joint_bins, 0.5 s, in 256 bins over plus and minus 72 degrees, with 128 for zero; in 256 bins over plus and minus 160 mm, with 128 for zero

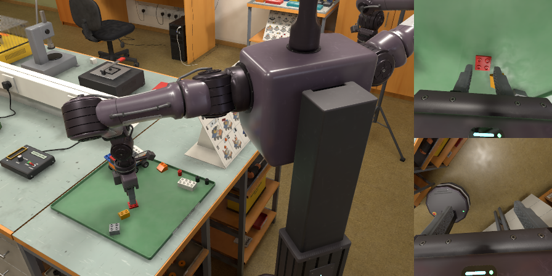R joints -5 117 -4 106 -73 23 110, 389 -474 302, 0 0 -100, 0 -100 0, 110. L joints 69 90 -107 107 -53 -11 -163, 304 447 47, 1 1 -100, -100 -6 -1, 37. Torso joints 814. Base. Camera -724 498 970, 78 -25 -57, -32 -95 -3

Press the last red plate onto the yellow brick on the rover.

128 128 128 128 128 128 128 255 124 123 126 124 134 128 128 87 128 128 128 128
